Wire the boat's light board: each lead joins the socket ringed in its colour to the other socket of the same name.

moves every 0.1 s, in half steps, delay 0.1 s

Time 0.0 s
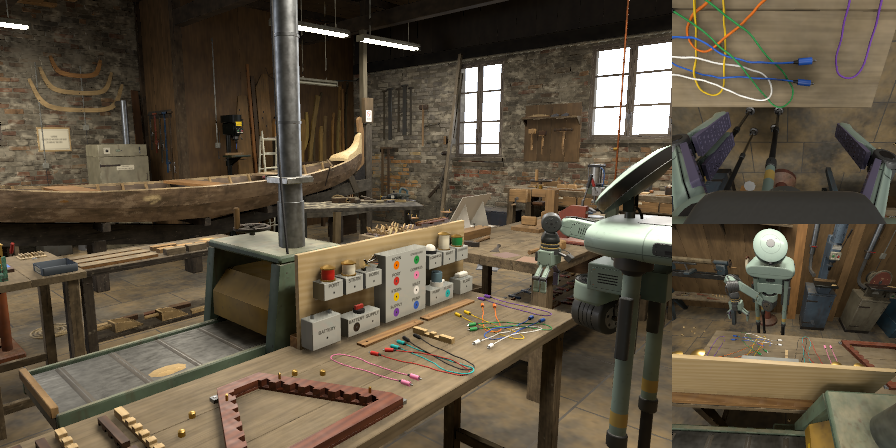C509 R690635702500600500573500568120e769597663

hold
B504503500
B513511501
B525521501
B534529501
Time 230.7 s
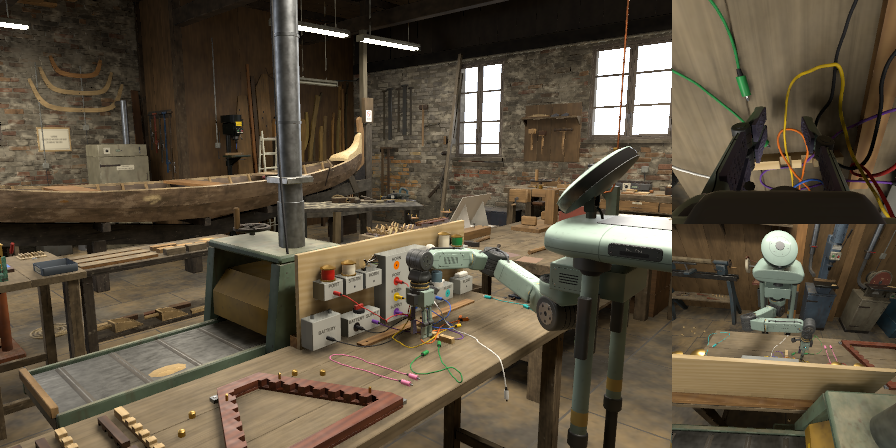C509 R566658663501600500438501578045e642611710

hold
hold
hold
R500514500500504503481e506496500
R498528501500508503500e504504502
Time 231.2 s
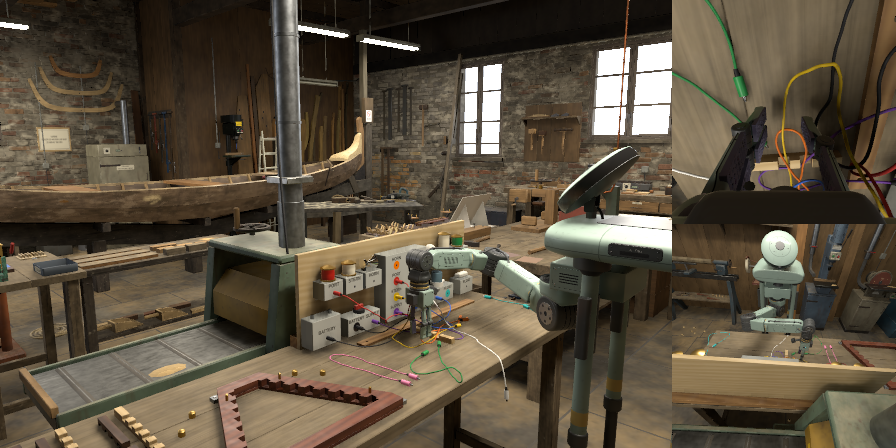C509 R566659663500600500438500579045e642611710

R498540501501510502500
R498544501500508500500
R500534500500504500500
R500520500
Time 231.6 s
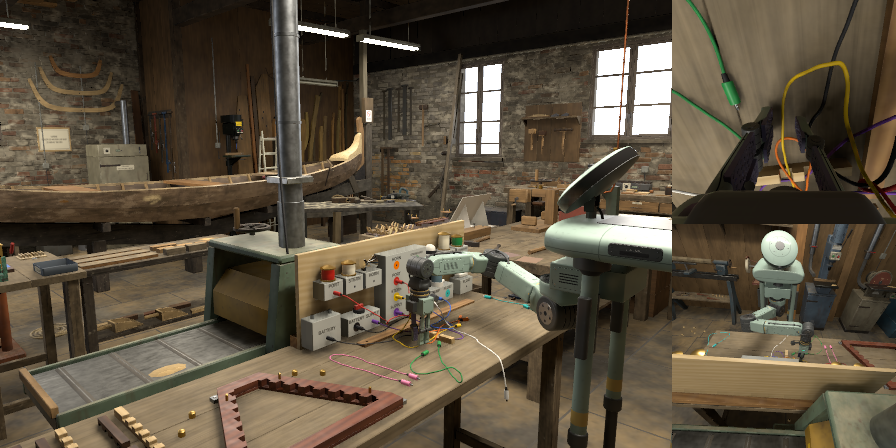C509 R566667663500600500443500582026e642615711

R500508500
hold
R500502500500500500475
hold
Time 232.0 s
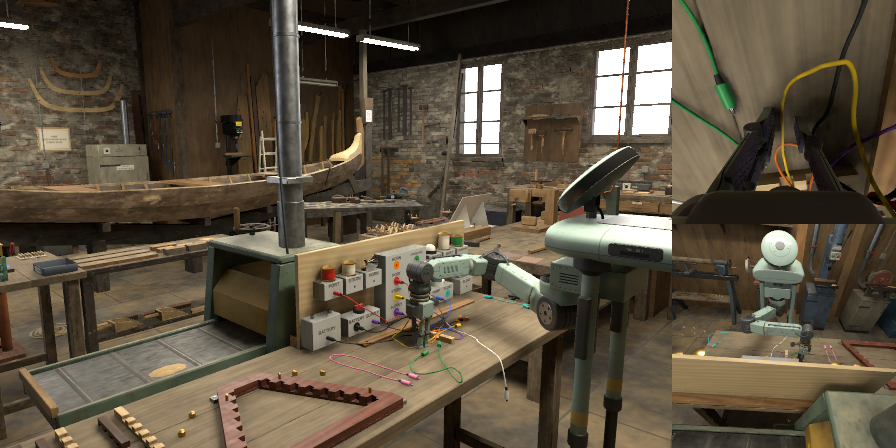C509 R566668663500600500443500582026e642615711

hold
hold
hold
R500500500
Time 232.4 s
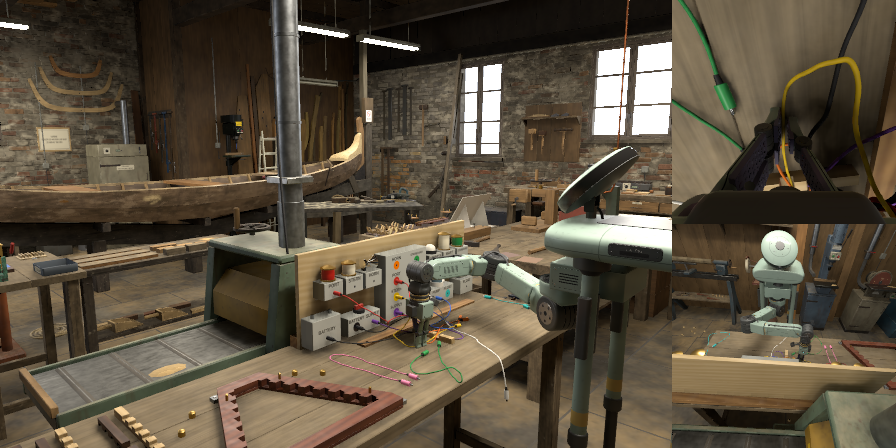C509 R566668663500600500443500582004e642615711

hold
hold
R500490500
R500478500
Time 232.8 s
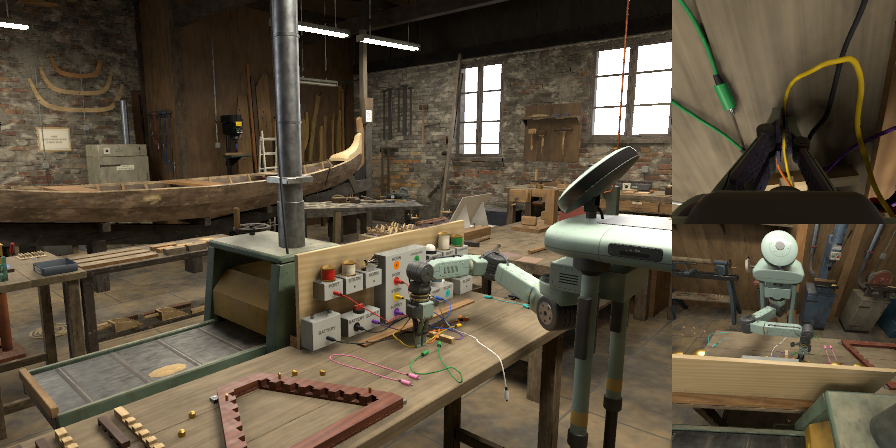C509 R566668663500600500443499582004e642615711

R500458497
R500440494e499466493
R500426494e499458490
R500420494e498458489
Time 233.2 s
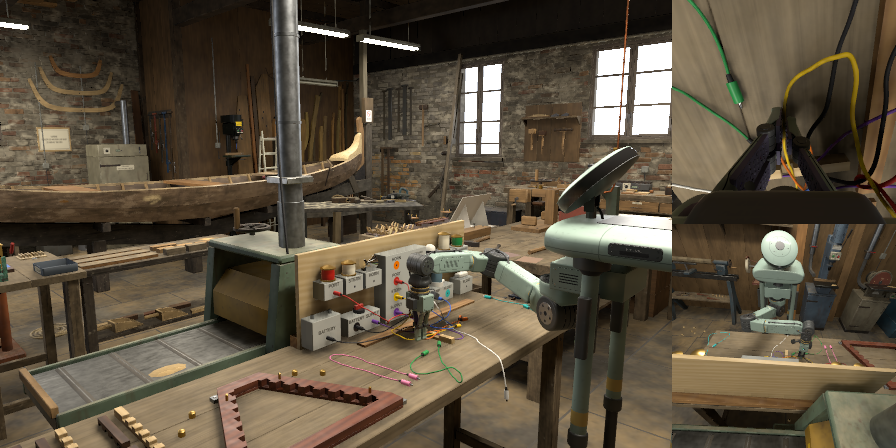C509 R566660663499600500443499582004e642611710

R499416496e497460487
R500416494500500500500e495460485
R502422496500502503500e499464487
R503426497500506506500e506466489
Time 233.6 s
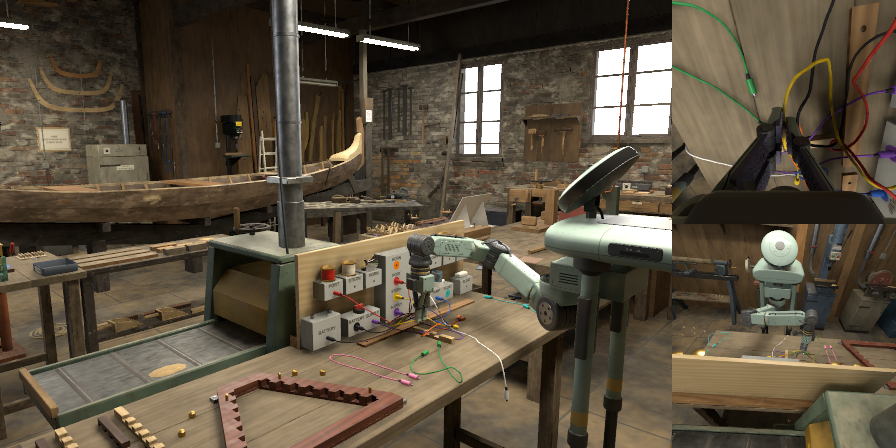C509 R566643662499600500443499582004e642603707

R506430500499510511500e520468493
R508428501497516518500e536472498
R511424504498522525500e547474502
R512422505498524528500e554474501
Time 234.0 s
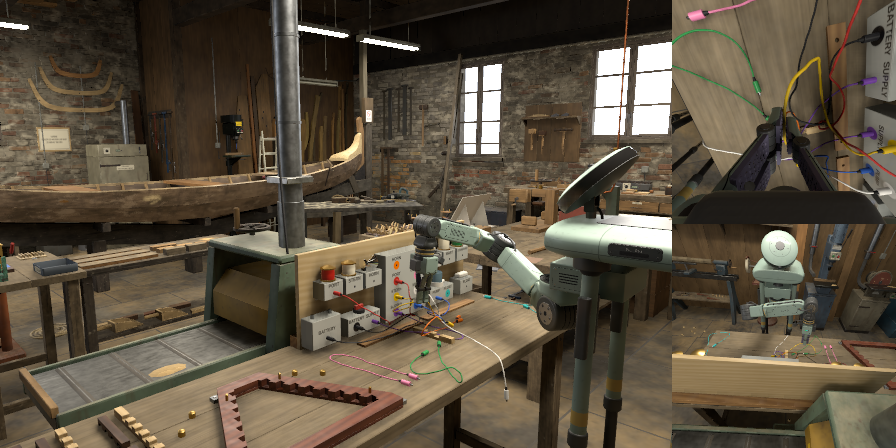C509 R567625662488599500452495587004e649594706

R514420507501524531500
R515420505502524530500
R515418505503524531500
R514416507506524532500e549468489
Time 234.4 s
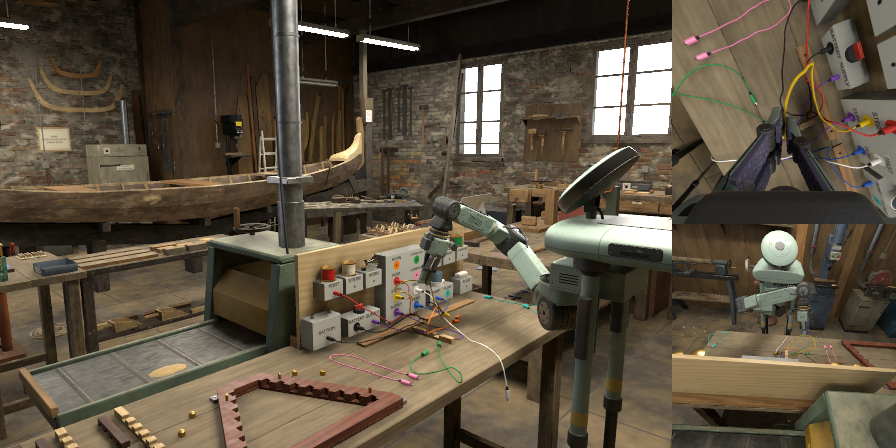C509 R570608663467594505470485594004e660589705

R514418507508522530500e546466486
R512418505508522530500e528480489
R514426507509520526500e510494496
R511436506510518523500
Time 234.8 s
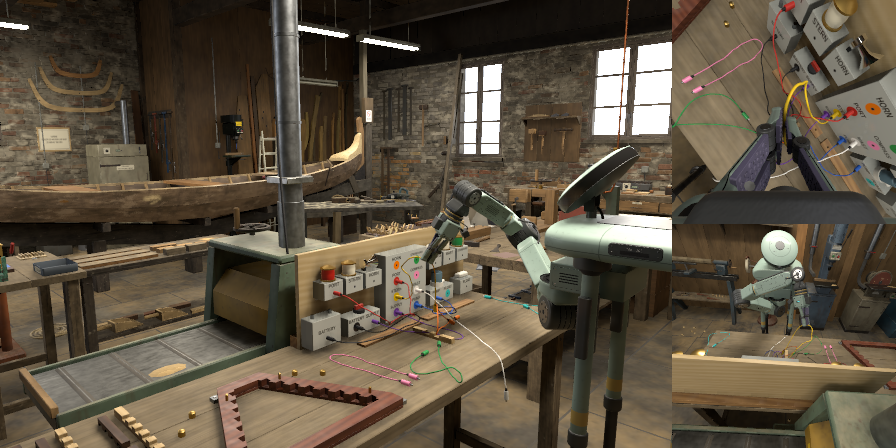C509 R573591664448584517491475596004e666585703

R508452503507512518500
R507468502505508512500
R503486503
hold
